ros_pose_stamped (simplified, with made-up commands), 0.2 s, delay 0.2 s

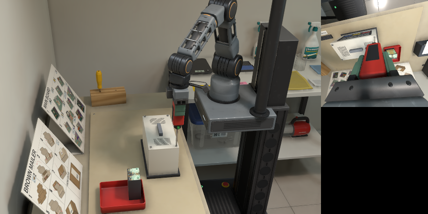R 343 328 1136, 0 1 -100, -1 100 1, 42. Base. Camera 595 1575 1920, -12 -84 -52, -99 13 2
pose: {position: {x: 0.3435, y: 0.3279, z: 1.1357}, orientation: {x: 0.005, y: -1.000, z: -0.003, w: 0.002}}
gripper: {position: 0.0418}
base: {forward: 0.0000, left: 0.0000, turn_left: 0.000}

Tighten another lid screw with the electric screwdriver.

pose: {position: {x: 0.3440, y: 0.3272, z: 1.1266}, orientation: {x: 0.001, y: -1.000, z: -0.004, w: 0.000}}
gripper: {position: 0.0318}
